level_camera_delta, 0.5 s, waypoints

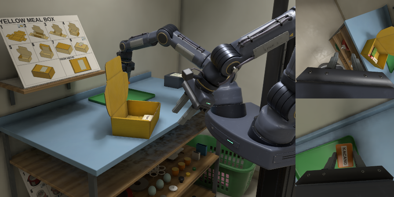R -146 454 1727, -13 98 16, 78 0 62, 49. L 100 330 846, -52 82 23, -28 -42 86, 40. Base. Camera 1346, 0 31 95, 100 -1 0

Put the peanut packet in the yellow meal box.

R582471355499472500496 B500500500
